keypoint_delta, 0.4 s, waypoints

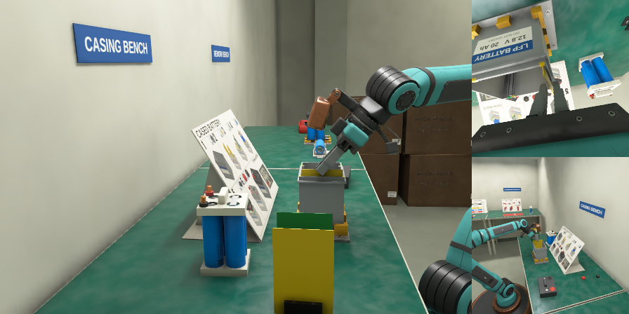R 189 238 911, -63 77 12, -19 0 -98, 12. Camera 403, -1 22 98, 100 4 0

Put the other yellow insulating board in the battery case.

R498473494500500501500500501
